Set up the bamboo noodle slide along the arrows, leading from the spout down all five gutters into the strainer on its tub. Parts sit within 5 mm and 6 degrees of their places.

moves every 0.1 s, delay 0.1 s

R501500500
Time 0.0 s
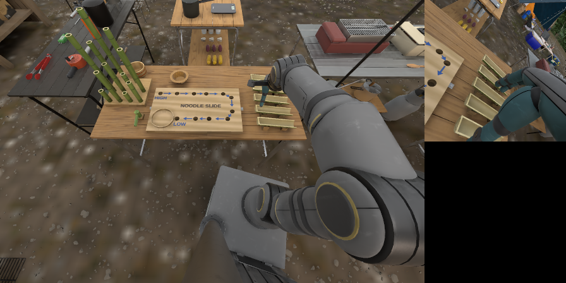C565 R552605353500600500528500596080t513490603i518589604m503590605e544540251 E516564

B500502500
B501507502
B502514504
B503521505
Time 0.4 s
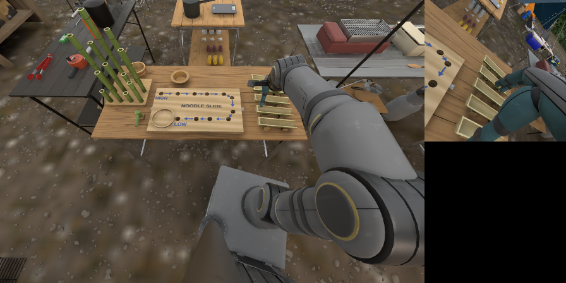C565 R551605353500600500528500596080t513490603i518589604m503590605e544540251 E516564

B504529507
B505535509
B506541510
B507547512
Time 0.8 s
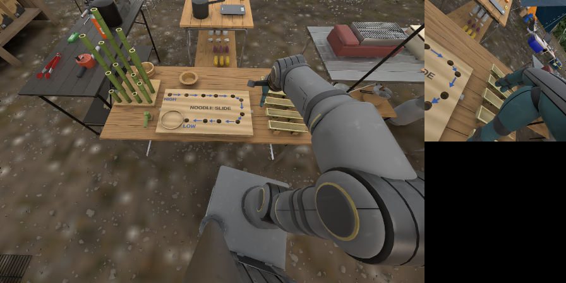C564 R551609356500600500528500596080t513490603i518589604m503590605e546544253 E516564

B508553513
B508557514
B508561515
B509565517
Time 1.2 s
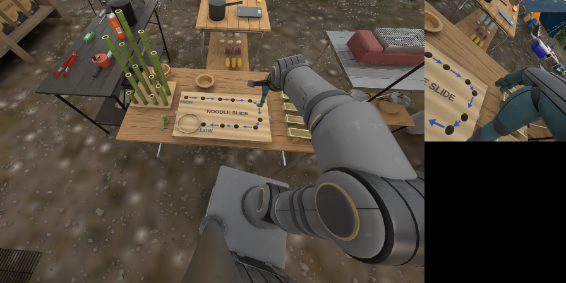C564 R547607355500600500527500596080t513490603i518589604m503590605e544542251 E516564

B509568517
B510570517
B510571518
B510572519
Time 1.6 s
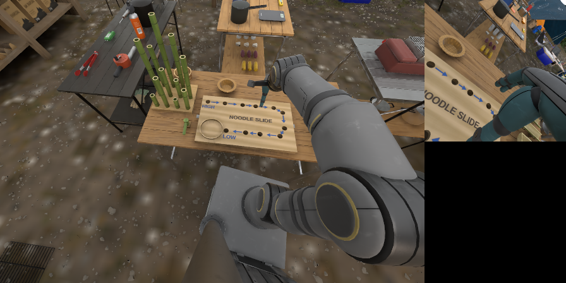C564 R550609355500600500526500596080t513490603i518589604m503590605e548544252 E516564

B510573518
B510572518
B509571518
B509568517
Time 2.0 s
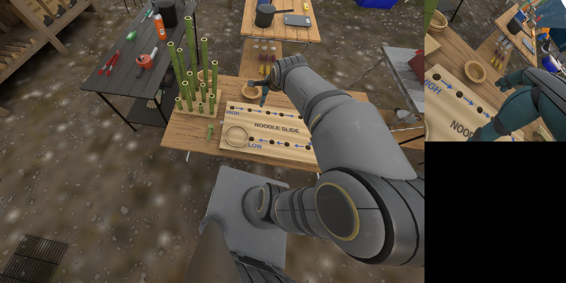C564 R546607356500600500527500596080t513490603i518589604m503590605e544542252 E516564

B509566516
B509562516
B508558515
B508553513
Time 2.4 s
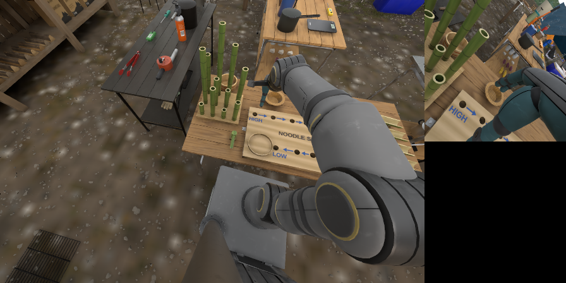C565 R555605351500600500528500596080t513490603i518589604m503590605e548540248 E516564

B507548512
B506543511
B505537509
B504530507
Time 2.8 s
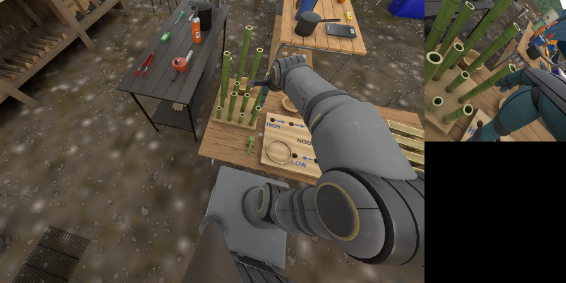C564 R551608353500600500527500596080t513490603i518589604m503590605e545543250 E516564

B503523506
B502516504
B502508502
hold
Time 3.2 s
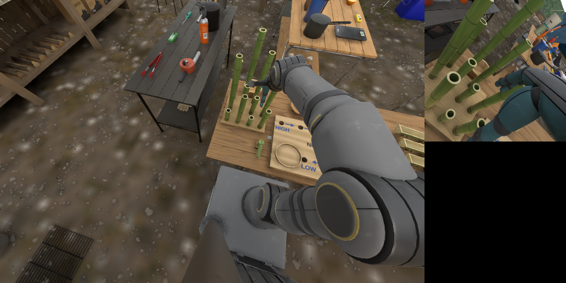C565 R547610352500600500528500596080t513490603i518589604m503590605e540545250 E516564

hold
hold
hold
hold
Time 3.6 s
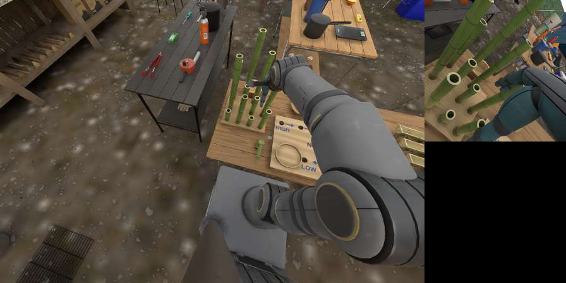C565 R547610352500600500528500596080t513490603i518589604m503590605e539545250 E516564

hold
E493499
E471495
E439490
E409485
E394482
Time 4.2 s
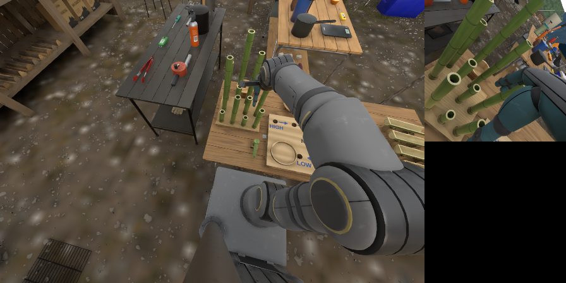C564 R544608354500600500522500598080t513490603i518589604m503590605e543543251 E513564

E400483
E426487
hold
hold
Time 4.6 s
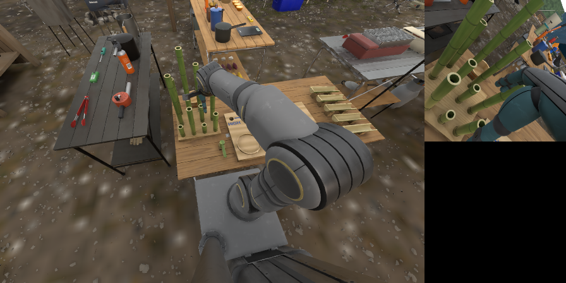C559 R491608362500600500480500598080t513490603i518589604m503590605e531543268 E487559

hold
hold
hold
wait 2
R494495504499500502500
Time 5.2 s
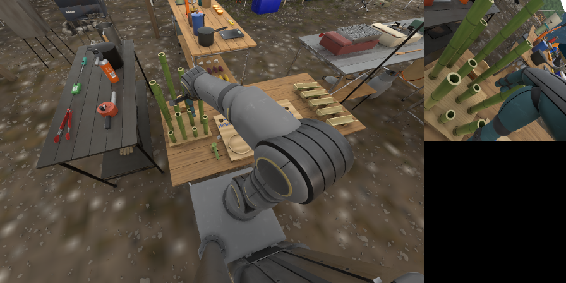C559 R481610358500600500470500595080t513490603i518589604m503590605e531546268 E483559

R486488508499500504500
R476481514498500506500
R468475518498500508500t500502501i500498501m500497500
R460469521497500510500t500508501i500492501m500492500
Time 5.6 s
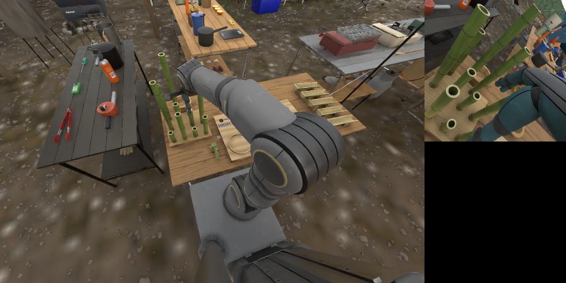C559 R476606361496600499470500596080t513490603i518589604m503590605e530545271 E483559

R455466523497500511500t500511501i500489501m500488500
R453464525496500512500t500512500i500488500m500488500
R452465526496500513500t500512500i500489500m500488500
R454468525496500513500t500512500i500489500m500488500
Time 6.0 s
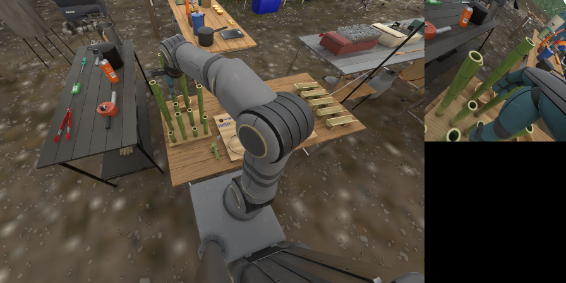C559 R460595368483598494471500596061t513502604i518576605m503577605e526546282 E483559

R457474523497499513500t500506500i500496500m500498500
R464483519497500512500t501520498i500488499m500494499
R472492516497500511500t500503500i500497500m500496500
R481503511498500509500t501513498i500491499m500493499
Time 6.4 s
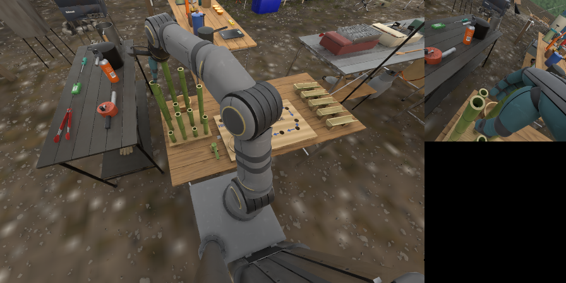C559 R447587374471595490470501595043t513513604i518567605m503570605e520550294 E483559

R489510507499500507500t500494500i500502500m500499500
R496510503
Rt499493501
hold
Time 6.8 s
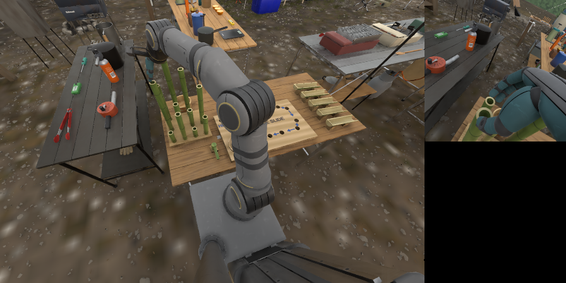C559 R441589377463592489470500595037t513515604i518564605m503566605e519552298 E483559

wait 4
R501499501
hold
hold
hold
R502511501
R503524502
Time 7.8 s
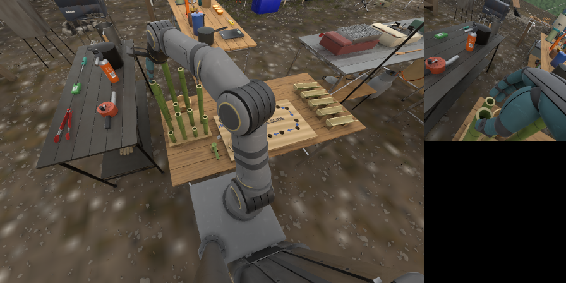C559 R441589377463592489470500595040t513513605i518565605m503566605e519552298 E483559

R503540502
R502550502
R501553501
R500549500
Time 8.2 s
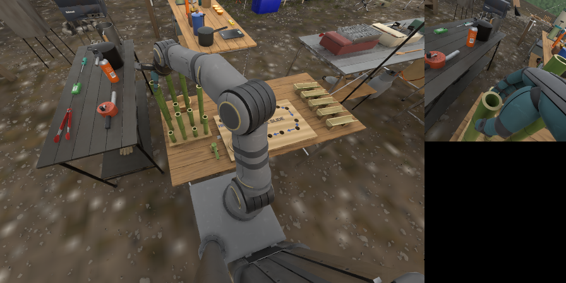C559 R442603378463592489470500595040t513513605i518565605m503566605e519552299 E483559

R500538499
R499528499
R499516500
hold
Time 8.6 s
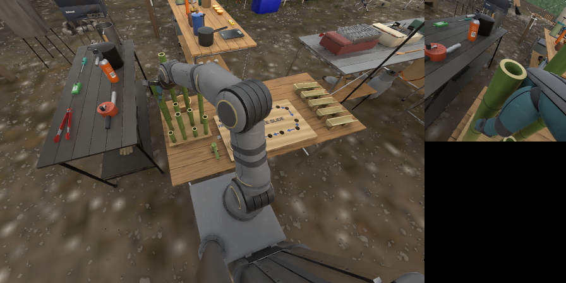C559 R441615378463592489470500595040t513513605i518565605m503566605e518553301 E483559

hold
Rt500504500i500498500m500498500
Rt500506500i500495500m500496500
Rt500506500m500496500
Rt500505500i500495500m500496500
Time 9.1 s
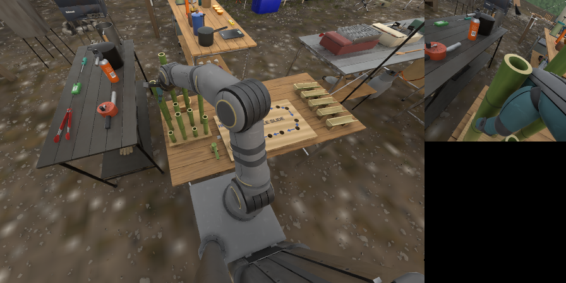C559 R441617378463592489470500595037t513515605i518564605m503565605e518554301 E483559

Rt500504500i500495500m500496500
Rt500504500m500496500
Rt500504500i500496500m500496500
Rt500499500i500501500m500496500
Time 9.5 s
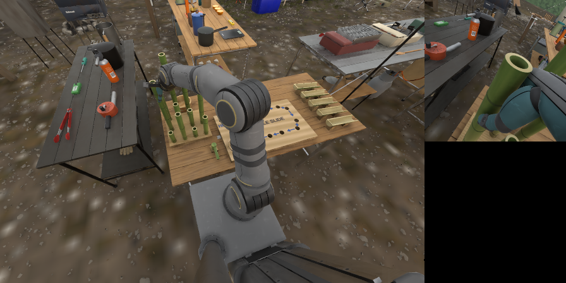C559 R441617378463592489470500595025t513521605i518558605m504559605e518554301 E483559

Rt500499500i500501500m500496501
Rt500505499i500497499m500501500
Rt501513497i500493498m500499499
Rt501515496i500491498
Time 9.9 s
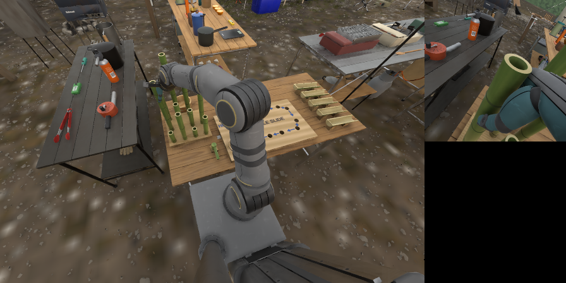C559 R441616378463592489470500595024t513520605i518558605m504557606e518554301 E483559

Rt501512497m500497499
Rm500496499
Rt501511497
Rt501512497
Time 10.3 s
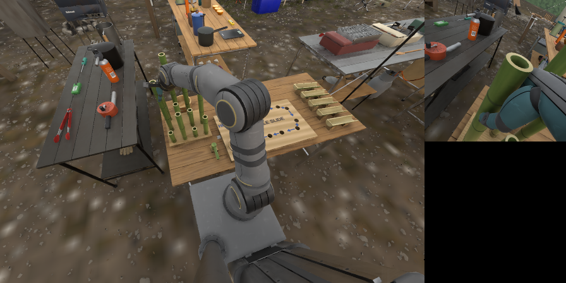C559 R441617378463592489470500595021t512523604i518557605m503558605e518554301 E483559

Ri499491498
hold
Rt502513497
R501495500t502513496m500495498
R501487500t502514496i499491497
R501477499i499490497
R502471498
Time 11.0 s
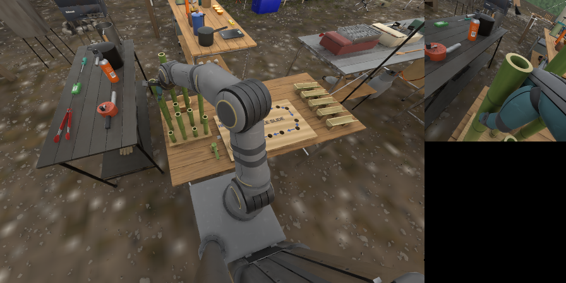C559 R441615378463592489470500595021t513523604i518556605m503557605e518554301 E483559

R506470494500502499500t502515495
R513473487500503499500i500489497
R521478482501505498500
R529484480502505498500
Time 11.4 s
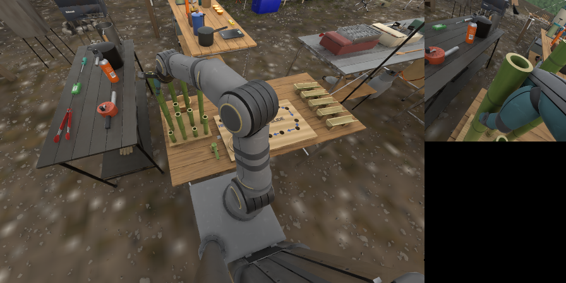C559 R443606376463592489472500596021t513523604i517556605m503557605e520551297 E483559

R537490486502506498500
R543494495501506498500
R551497505501506497500
R558498512501507497500
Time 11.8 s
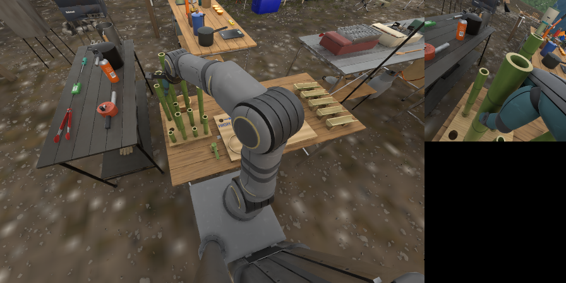C559 R456602371465593494479498598021t513523604i518556605m503557605e525547286 E483559

R563499515502507497500
R566499518502508497500
R566500519502508497500
R566501520502508497500
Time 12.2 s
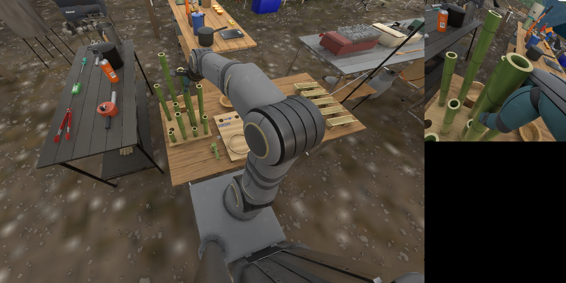C559 R477602376467595499487496599021t513523604i518556605m503557605e529546280 E483559

R566501520501508497500
R566500520501509496500
R565499520502509496500
R564498523502509496500
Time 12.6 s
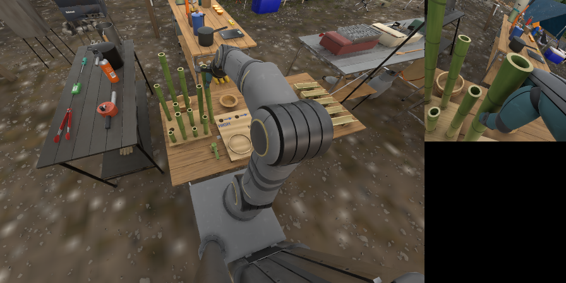C559 R499602383471596504497495600021t513523604i518556605m503557605e531546279 E483559

R562499526502508496500
R560500530501508496500
R554503530501507497500
R546506527501507497500
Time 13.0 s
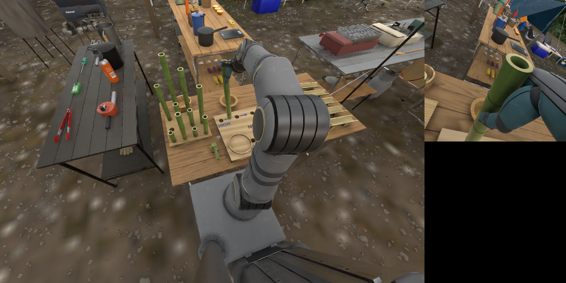C559 R520602392476597508506493600020t513523604i518555605m503557605e532546284 E483559

R534510520501506497500
R522515513501505498500
R512514507
hold
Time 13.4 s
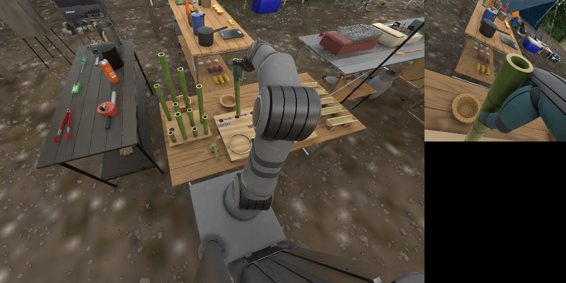C559 R531606399479597510513492599020t513523604i518555605m503557605e533548291 E483559

R502503502501501499500
hold
R500500500
Rt500515496m501495498
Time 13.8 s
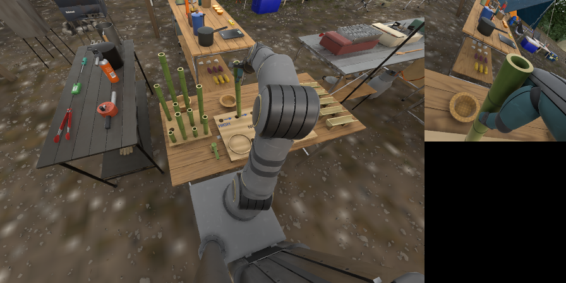C559 R532607399480597511514491599020t513523604i518555605m503557605e533548292 E483559

hold
hold
hold
hold
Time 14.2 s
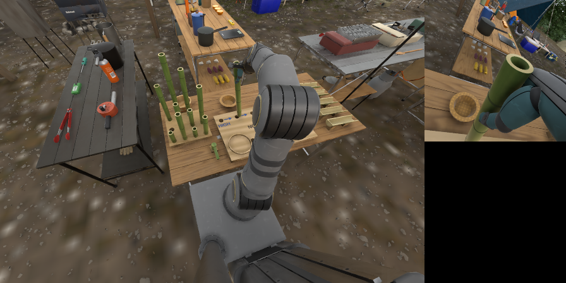C559 R532607399480597512514491599020t513523604i518555605m504557605e533548291 E483559

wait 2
R498504500
R496508499501499501500
R496509499
R499507499
